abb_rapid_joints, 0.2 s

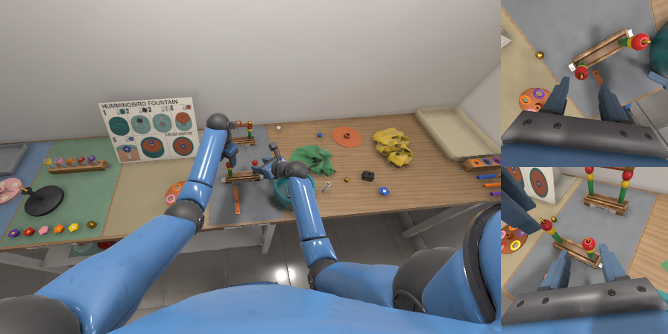R joints -3 4 96 29 -59 142, 603 -101 160, 62 44 -65, 58 -82 0, 50. L joints -18 36 66 1 -98 158, 628 34 174, 5 -4 -100, -64 -77 0, 50. Torso joints 837. Base. Camera 102 -8 891, 56 -6 -83, -11 -99 0
T_ROB_R: MoveAbsJ [-2.5,4.3,96.5,28.7,-59.4,141.7], vmax, fine, tool0;
T_ROB_R: g_MoveTo 50.4;
T_ROB_L: MoveAbsJ [-17.8,36.0,65.7,1.5,-98.0,158.0], vmax, fine, tool0;
T_ROB_L: g_MoveTo 50.4;
Set_torso [836.5];
Set_base [0.0,0.0,0.0];

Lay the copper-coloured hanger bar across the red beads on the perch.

T_ROB_R: MoveAbsJ [-1.5,4.7,97.0,34.2,-64.8,133.7], vmax, fine, tool0;
T_ROB_L: MoveAbsJ [-17.0,26.6,83.3,4.6,-98.5,158.0], vmax, fine, tool0;
Set_base [0.0,-0.1,0.0];
